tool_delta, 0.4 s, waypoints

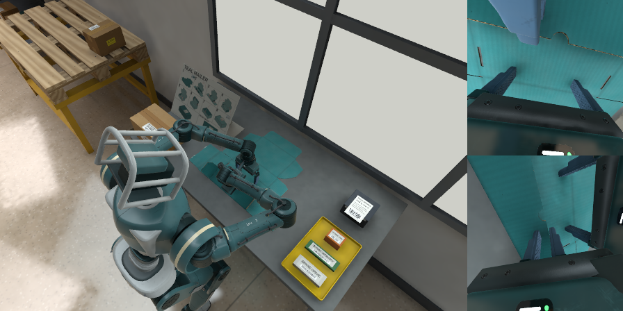R 23 1192 744, 31 90 32, 63 -44 64, 19. L 58 1219 825, 0 100 0, -71 0 71, 110. Base. Camera 1234, 0 79 61, 100 1 0

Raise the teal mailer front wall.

R500469452501500500501 L499501512500500500501 B500500500
